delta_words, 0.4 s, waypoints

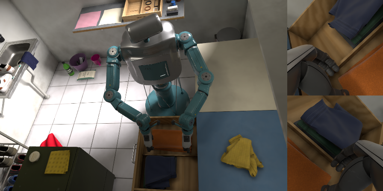R -274 1363 588, 3 97 24, -12 24 -96, 43, tips 15 18 124, 21 76 125, 4 76 125. L -48 1363 560, 3 97 23, 12 -24 96, 44, tips 15 -18 124, 21 -76 125, 4 -77 125. Base. Camera 2121, -19 79 58, 97 24 0

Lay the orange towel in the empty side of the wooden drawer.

R up 10 away 2 ccw 3 open 2t500499500i500500501m500501500 L up 10 away 2 tipnear 1 open 1t500501500i500499500m500500500 B500500500
